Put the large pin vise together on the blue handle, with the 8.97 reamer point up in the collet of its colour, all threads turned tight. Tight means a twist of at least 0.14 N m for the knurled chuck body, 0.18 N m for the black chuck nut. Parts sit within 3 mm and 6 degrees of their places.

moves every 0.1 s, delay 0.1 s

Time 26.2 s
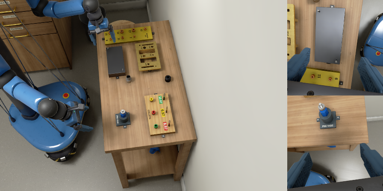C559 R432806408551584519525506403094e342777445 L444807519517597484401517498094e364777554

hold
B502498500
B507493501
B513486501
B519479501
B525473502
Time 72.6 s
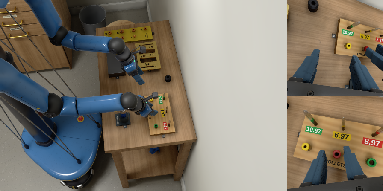C559 R506830430545585526550500413034e400771407 L492813465545587481508474404060e393777506

R502513501
R501508501
hold
hold
R500499499500500500466
hold
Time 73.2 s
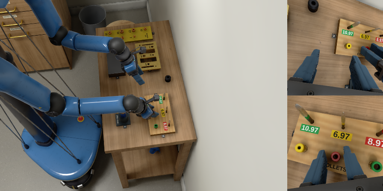C559 R507835430545586526550500413034e402770408 L492813465545587481508474404060e393777506

R500500500
hold
hold
hold
hold
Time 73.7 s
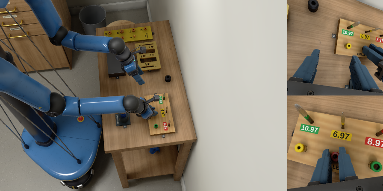C559 R507835430545586526550500413017e402770407 L492813465545587481508474404060e393777506

hold
R500489500
R499478500
R498473500
R495471500
R485469498500499500500
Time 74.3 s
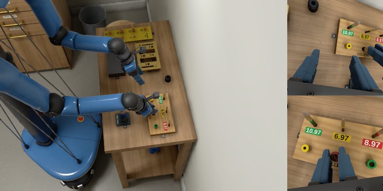C559 R506827430545586526550500413017e401771407 L492813465545587481508474404060e393777506

R473467497
R463464495
R457463494
R457468494500499500500
R462475495
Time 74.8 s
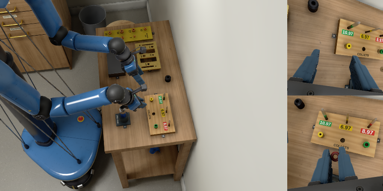C559 R491809429545585526550500414017e386775406 L492813465545587481508474404060e393777506

R470487496
R479497497
R489501498
hold
hold
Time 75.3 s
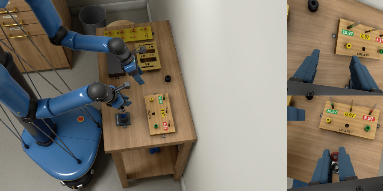C559 R476802427545585526551500414017e374777405 L492813465545587481508474404060e393777506

hold
R495500499
R490500498
R487500497
R487501497
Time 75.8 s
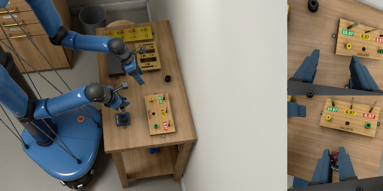C559 R474802426545585526551500414017e372777405 L492813465545587481508474404060e393777506

R490502498
R495503499
R498504500
R500504500
R500504500
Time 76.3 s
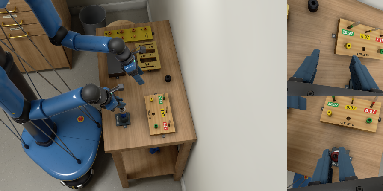C559 R470804426545585526551500414017e368778404 L492813465545587481508474404060e393777506

R500504500
hold
hold
R500500500
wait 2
R500504500
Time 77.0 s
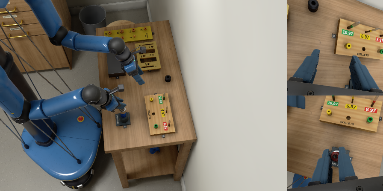C559 R470805426545586526551500414017e367778404 L492813465545587481508474404060e393777506

R500509500
R499510500
R500509500
R500507500
R500505500500500500519
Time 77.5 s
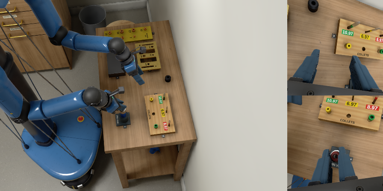C559 R470810426545586526551500414017e366778404 L492813465545587481508474404060e393777506

hold
hold
hold
hold
hold
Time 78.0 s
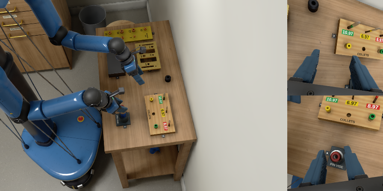C559 R470811426545585527551500414036e366778404 L492813465545587481508474404060e393777506

hold
hold
R502488500
R507480499
R526490496500502500500
R545504493500504500500
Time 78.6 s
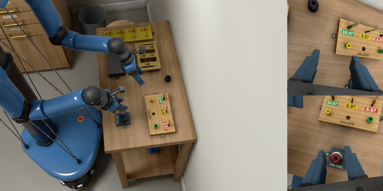C559 R471806425545585526551500414036e368778404 L492813465545587481508474404060e393777506

R554512489501504500500
R556515487501504499500
R556516484500505498500
R554516482500505498500
R549515482500505499500
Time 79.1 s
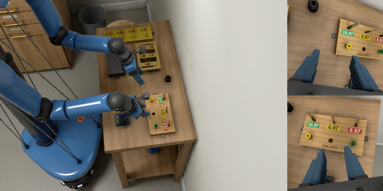C559 R499812418547585524544500410036e392774404 L492813465545587481508474404060e393777506

R542513483500505499500
R529513489
R517512497500501499500
R507508500
R502502500
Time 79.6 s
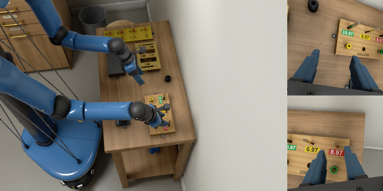C559 R519820411550584521539500408036e410766402 L492813465545587481508474404060e393777506

hold
hold
R503507501500501500488
R507515503
R510519505
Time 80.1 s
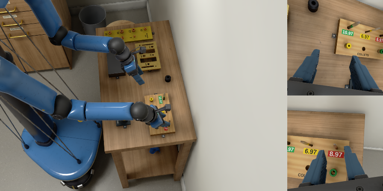C559 R520822411550584521538500407036e411766402 L492813465545587481508474404060e393777506

R511520505
R509517504
R507511503
R503505502
hold
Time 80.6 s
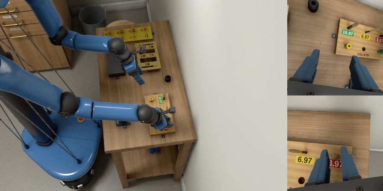C559 R525831413550584521538500407024e419761403 L492813465545587481508474404060e393777506

hold
R500499500500500500476
hold
hold
hold
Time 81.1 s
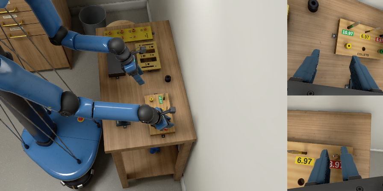C559 R525832414550584521538500407024e419761403 L492813465545587481508474404060e393777506

hold
hold
hold
hold
R500489500
R499478500
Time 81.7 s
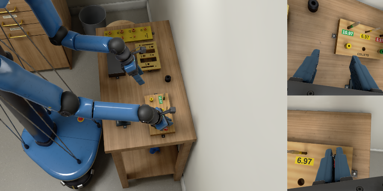C559 R525831414550584521538500407008e419761403 L492813465545587481508474404060e393777506

R497473501
R492472503500499500500
R480472508500498500500
R467473512501496500500
R456473514501496500500
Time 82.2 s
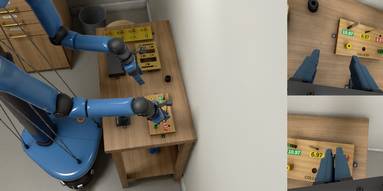C559 R519816416550584522540500408008e412765404 L492813465545587481508474404060e393777506

R449472514500496500500
R445474512500495500500
R444475510500495501500
R445477508500496501500
R446478507500496501500
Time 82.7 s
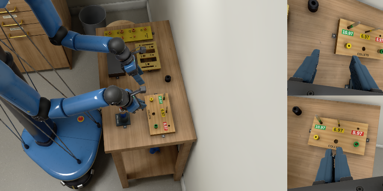C559 R491801423548584525547500412008e388775405 L492813465545587481508474404060e393777506

R452482505
R462488503500498500500
R475499502500498500500
R487508501
R495508501
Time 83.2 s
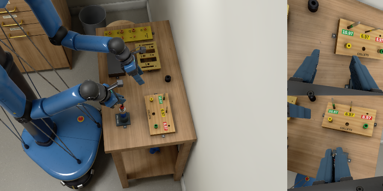C559 R470796426547584527550500414008e370778404 L492813465545587481508474404060e393777506

hold
hold
hold
R500500499
R500501499
R500503500
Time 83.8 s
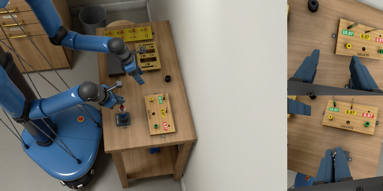C559 R470797426547584527551500414008e368778404 L492813465545587481508474404060e393777506

R500503500
R500504500
R500504500
hold
R499501500
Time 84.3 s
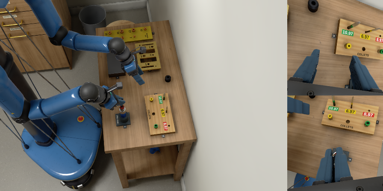C559 R470799426547584527551500414008e367778404 L492813465545587481508474404060e393777506

hold
hold
R500505500
R500512500
R500514500
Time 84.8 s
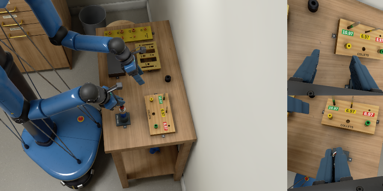C559 R470801426547584527551500414008e367778404 L492813465545587481508474404060e393777506

R500513500
R499510500
R499507500500500500522
R500504500
hold
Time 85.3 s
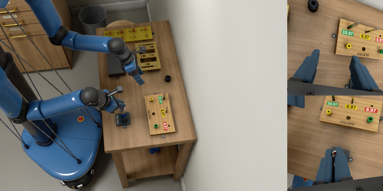C559 R469807426547584527551500414008e365778404 L492813465545587481508474404060e393777506

hold
hold
R500499500
hold
hold
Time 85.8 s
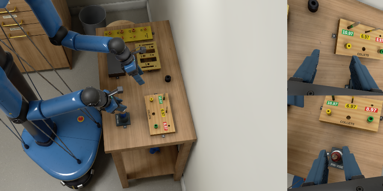C559 R470807425547584527551500414030e365778404 L492813465545587481508474404060e393777506

hold
R496489498 L509504504502497499526
R492477494500500500530 L520509510504495498500
R491470489499501500500 L531514516507493498500
R492470482498502500500 L539518521509490498500
R499483465496507500500 L544520524510490497500
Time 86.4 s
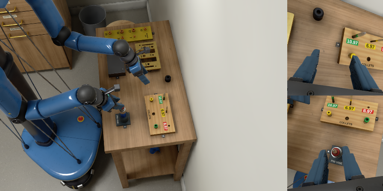C559 R467799423547584527550499413035e364778404 L500817469548587489514480403060e398776504

R506500450493511500500 L544521526511491497500
R507509442492513501500 L538519525511493498500
R505511439492514501500 L531516521510494499500
R500511438491514502500 L521514514506496500500
R496511439491514502500 L513511508503499500500
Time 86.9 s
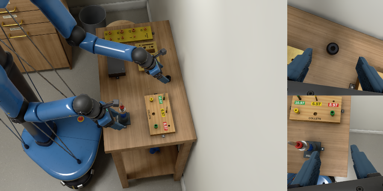C559 R467797396549587508532490406060e366778404 L522828481551585514529498404086e417770499

R492511442491513502500 L506506504
R490510448492512502500 L501502502
R490508461494509502500
R493505474496506502500
R496503487
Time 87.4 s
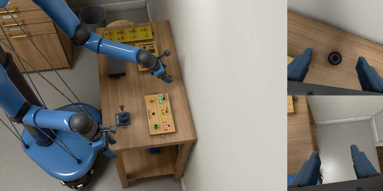C559 R463802369545588486513478403060e366778404 L526831484551584516530500405086e421768498

R499501496
R500500500499501500500
hold
hold
L500506499500499500460
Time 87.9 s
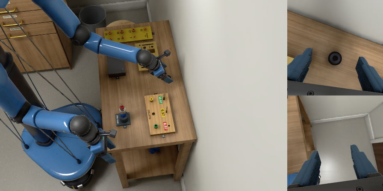C559 R462803365543588482509476403060e366778404 L526831484551584516530500405086e421768498

L501513498
L502517499
L502519500
L501516501
L501511501
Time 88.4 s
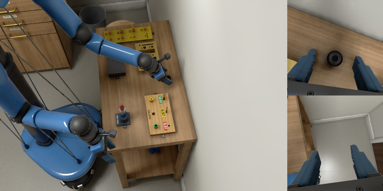C559 R462803365543588482509476403060e366778404 L527839483551584517531500405065e424767497

hold
L500501500
hold
L500500500500500500460
L500500500500500500460
L500500500500500500460
